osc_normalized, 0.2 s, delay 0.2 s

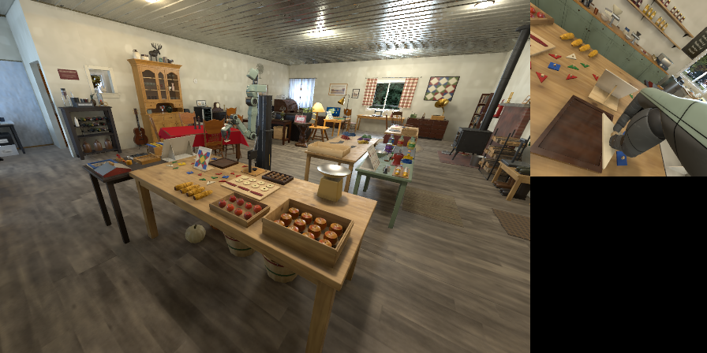R 460 4 273, 0 -1 -100, 100 0 0, 0, tips 19 42 149, 22 69 150, 8 53 80, -13 50 71. Base. Camera 1699 1955 756, -64 -67 -38, -73 68 3

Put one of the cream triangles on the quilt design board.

[-0.001, -0.003, -0.003, 0.000, 0.000, 0.000, 1.00, 0.000, 0.000, 0.000, 0.000, 0.000, 0.000, 0.000, 0.000, 0.000, 0.000, 0.000, 0.000, 0.030, 0.001, 0.085]
